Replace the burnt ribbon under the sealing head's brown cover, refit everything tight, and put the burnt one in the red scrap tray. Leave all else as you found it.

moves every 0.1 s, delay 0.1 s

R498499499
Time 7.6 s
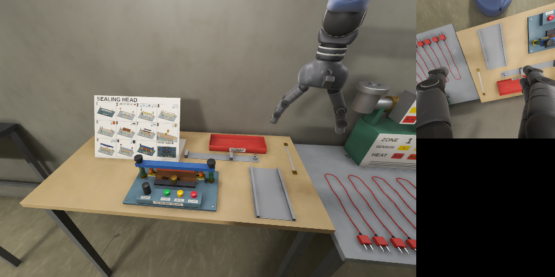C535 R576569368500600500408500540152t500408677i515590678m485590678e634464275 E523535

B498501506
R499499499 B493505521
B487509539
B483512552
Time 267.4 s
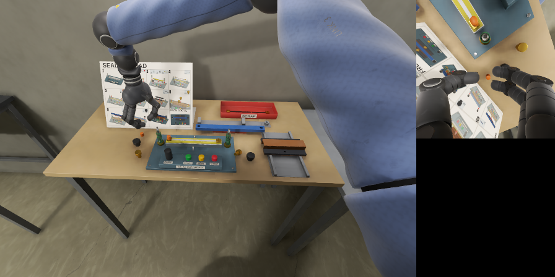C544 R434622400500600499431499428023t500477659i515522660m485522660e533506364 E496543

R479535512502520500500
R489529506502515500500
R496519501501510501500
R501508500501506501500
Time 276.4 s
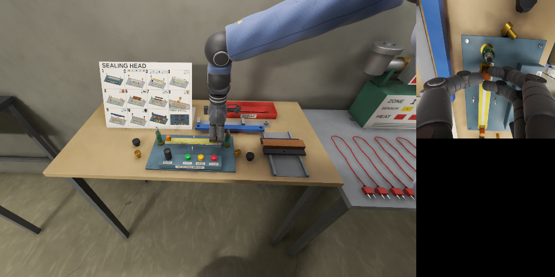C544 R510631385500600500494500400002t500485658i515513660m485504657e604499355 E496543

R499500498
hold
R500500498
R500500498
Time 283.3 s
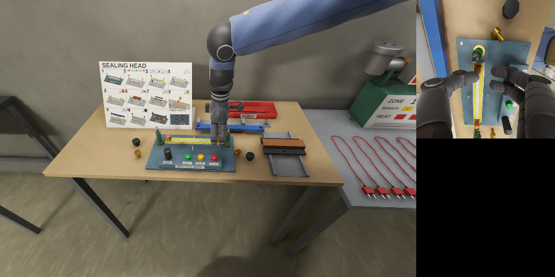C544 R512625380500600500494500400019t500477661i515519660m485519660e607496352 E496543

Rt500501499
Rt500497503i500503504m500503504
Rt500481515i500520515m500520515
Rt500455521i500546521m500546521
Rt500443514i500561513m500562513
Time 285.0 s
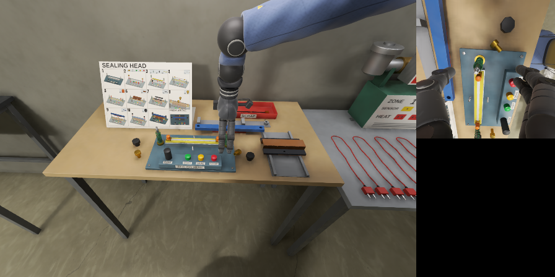C544 R521622380500600500494500400126t500424677i515572678m485573679e616495348 E496543

R542500500t500507500i500488500m500489500e536506481
R541499500t500507500i500488500m500489500
R542500499t500508500i500488500m500489500
R542499499t500509500i500488500m500489500
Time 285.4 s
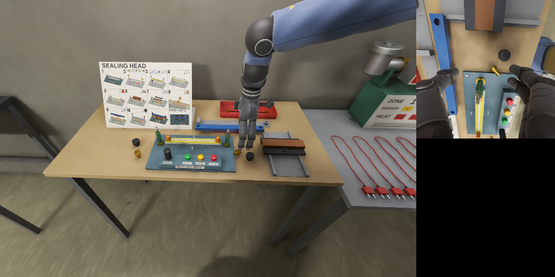C544 R539622380499600500494500400104t500432677i515557678m485559678e631496339 E496543

R542499499t500509500i500488500m500489500e532506478
R542499499t500509500i500488500m500488500e531506477
R542499499t500509500i500488500m500488500e530508476
R542500499t500509500i500495500m500489500e530510476
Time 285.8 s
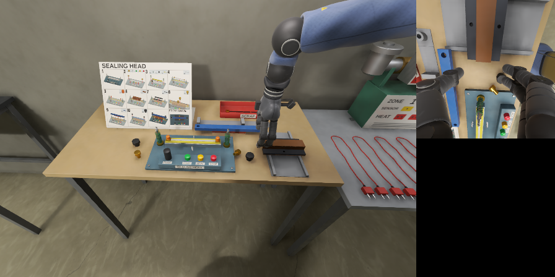C544 R557623380499600500495500400080t500443677i515543678m485546678e645499330 E496543

R542499499t500511500i500495500m500494500e529510476
R542499499t500511500m500496500e527510476
R541500500501500499500t500512500e526512476
R538502499t500502499i500497499m500497499e523513478
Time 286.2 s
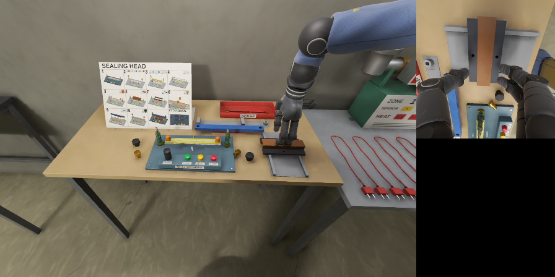C544 R575623380499600500494500400059t500455677i515536678m485536679e658503319 E496543

R527504499t500505499i500495499m500494499e516511486
R514506499i500499500m500498500
R505504500t500508499i500497500m500496500
Rt500502500i500502500m500503500
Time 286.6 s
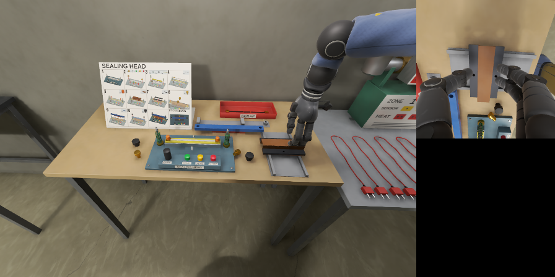C544 R587625381499600500494500400048t500462676i515532678m485532678e665507312 E496543

Ri500502500
Rm500503500
hold
hold
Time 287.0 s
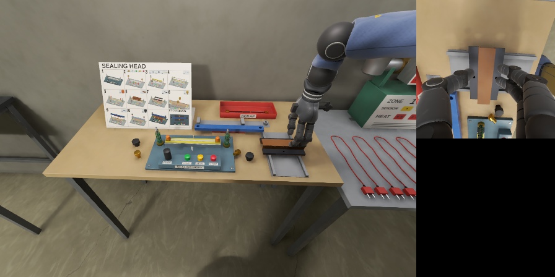C544 R588626381500600500494500400047t500464676i515534678m485534678e665507312 E496543

R498505499
R498511499
R498514499
R499513499
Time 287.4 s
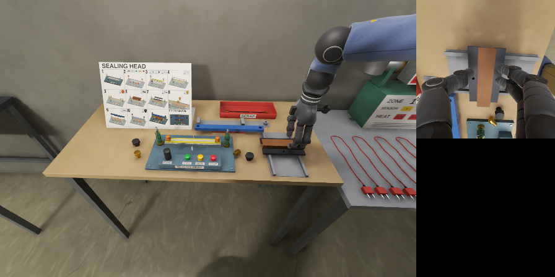C544 R587629381500600500495500400048t500464676i515534678m485534678e665508313 E496543

R499508498
hold
R499498499
hold
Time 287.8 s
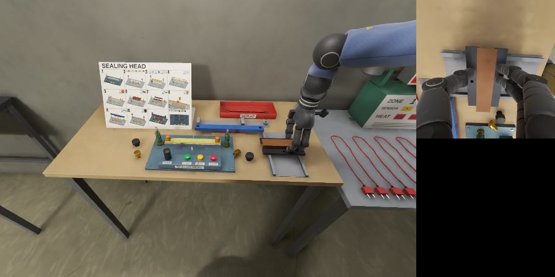C544 R587632380500600500495500400048t500464676i515534678m485534678e665510314 E496543

hold
R499500499
R499501499
R499502499
R499502499
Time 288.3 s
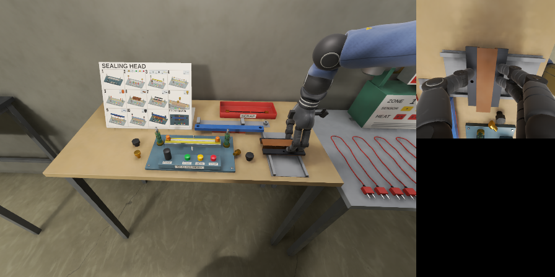C544 R587633380500600500494500400048t500464676i515534678m485534678e665510314 E496543

R499501499
R499498499
hold
hold
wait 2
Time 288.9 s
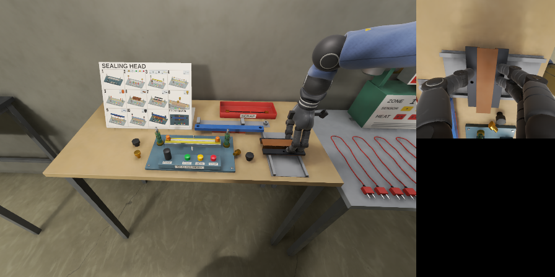C544 R587633381500600500495500400048t500464676i515534678m485534678e665511314 E496543

hold
R499499499t500503500i500497500m500497500
Rt500505500i500496500m500495500
Ri500496500
Rt500504500i500496500m500495500
Rt500504500i500496500m500496500
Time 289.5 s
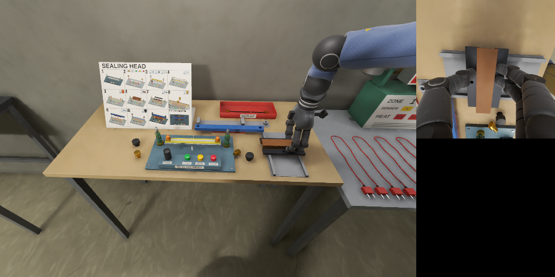C544 R587633381500600500495500400039t500469676i515530678m485530678e665511315 E496543

Rt500501500i500496500m500496500
Ri500501500m500500501
R499500499t500509498i500495499m500494499
Rt500518494i500488496m500488496
Rt500525491i500482495m500482494
hold
R499500498t500524491i500482494m500482494
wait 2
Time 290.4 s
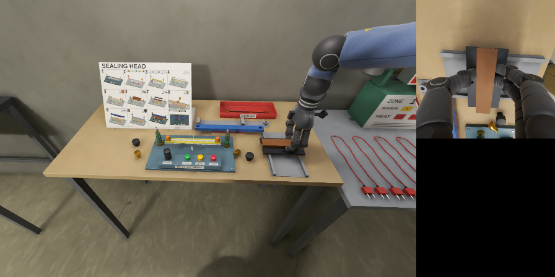C544 R587633381500600500494500400033t500472676i515527677m485527677e665511315 E496543

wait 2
R499495499
R499489499
R497478499
R493468499
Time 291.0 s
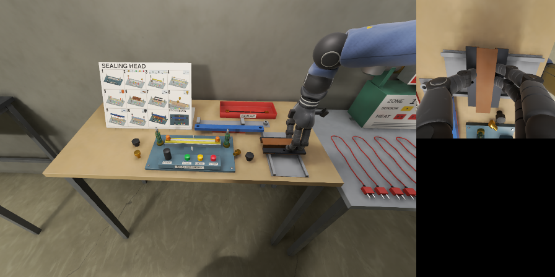C544 R587631380500600500494500400033t500472676i515527677m485527677e665510314 E496543

R483459500e491480500
R472456500e483475506
R461460501e477475513
R455468501e473479518
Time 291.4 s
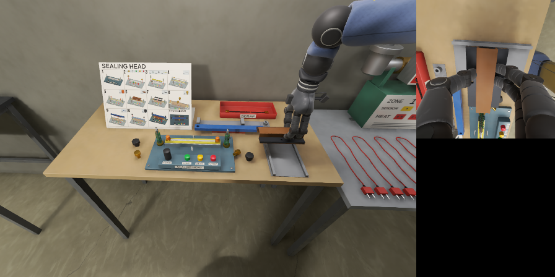C544 R579615381500600501494501400033t500472676i515527677m485527677e661502314 E496543

R451476502e469481522
R448482502e467484524
R446486502e465486526
R446488502e464489526
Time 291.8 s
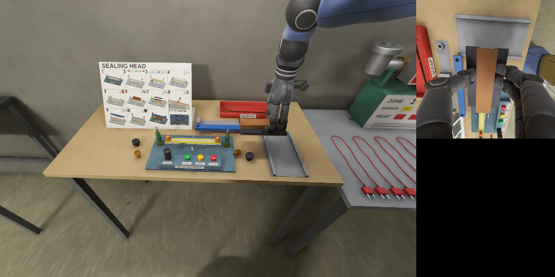C544 R558606382501600500494500400033t500472676i515527677m485527677e647492323 E496543

R446490501e463491525
R446491502e462492524
R445491502500500501500e460493523
R444493501e459495523
